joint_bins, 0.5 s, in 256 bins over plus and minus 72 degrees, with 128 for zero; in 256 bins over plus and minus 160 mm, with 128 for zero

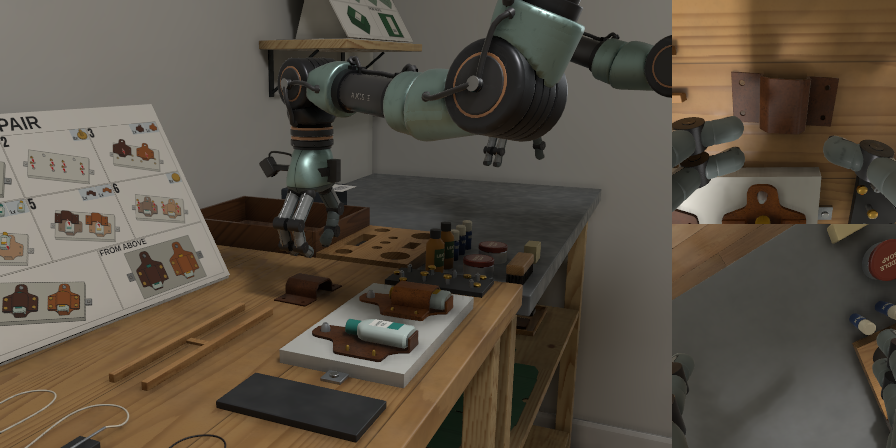R joints 25 0 82 0 -107 -90, 546 -237 153, 0 0 -100, 0 100 0, 126, tips 0 -75 146, 12 74 147, -12 74 147. L joints 13 10 83 10 -96 110, 487 304 67, -1 0 -100, 37 -93 0, 51, tips 0 35 132, 12 -34 133, -12 -34 132. Torso joints 891. Base. Camera -289 889 326, 76 -61 -22, -63 -78 0

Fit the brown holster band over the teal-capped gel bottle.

128 128 128 128 128 128 255 128 128 128 128 128 128 128 128 128 130 128 123 128 130 126 103 128 128 128 128 128 128 128 128 128 128 128 128 128
